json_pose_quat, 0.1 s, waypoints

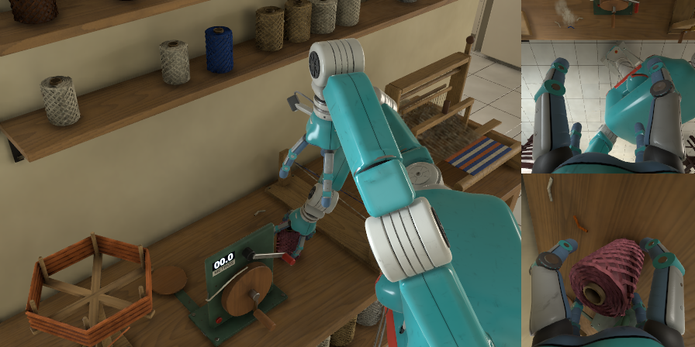R 350 -464 78, 41 -19 -89, -26 91 -32, 109, tips 0 -61 123, 62 0 124, 0 62 124, -62 0 124. L 290 -1 660, 0 0 -100, 0 -100 0, 126, tips 0 73 123, 73 0 123, 0 -73 123, -73 0 123. Camera 344 786 1239, 6 -80 -59, -100 -8 1
{"right": {"position": [0.350, -0.464, 0.078], "rotation": [0.191, -0.162, 0.959, -0.134], "gripper": 0.109, "thumb": [0.000, -0.061, 0.123], "index": [0.062, 0.000, 0.124], "middle": [0.000, 0.062, 0.124], "ring": [-0.062, 0.000, 0.124]}, "left": {"position": [0.290, -0.001, 0.660], "rotation": [0.001, 1.000, 0.001, 0.000], "gripper": 0.126, "thumb": [0.000, 0.073, 0.123], "index": [0.073, 0.000, 0.123], "middle": [0.000, -0.073, 0.123], "ring": [-0.073, 0.000, 0.123]}}

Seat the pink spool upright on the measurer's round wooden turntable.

{"right": {"rotation": [0.197, -0.162, 0.957, -0.138], "gripper": 0.094, "thumb": [0.000, -0.053, 0.123], "index": [0.053, 0.000, 0.124], "middle": [0.000, 0.054, 0.124], "ring": [-0.050, 0.000, 0.123]}, "left": {"position": [0.291, -0.001, 0.660]}}
